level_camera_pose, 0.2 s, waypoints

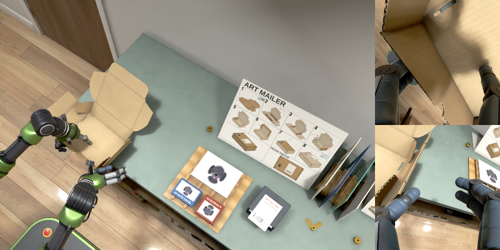R -272 1284 449, 56 57 60, 82 -47 -32, 54, tips 0 -36 145, 12 35 146, -12 35 146. L -485 1378 585, -17 98 -4, 95 18 27, 86, tips 0 75 145, 12 -27 150, -12 -28 147. Base. Camera 2207, 0 90 44, 100 0 0
R432821362556557560582453468054t500500500i500500500m500500500 L379844396483598496595518527086t500500500i500500500m500500500 B500500500

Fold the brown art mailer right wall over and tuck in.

R432821362556557560582453468055 L379844397466594493592534520070t500497502i500506498
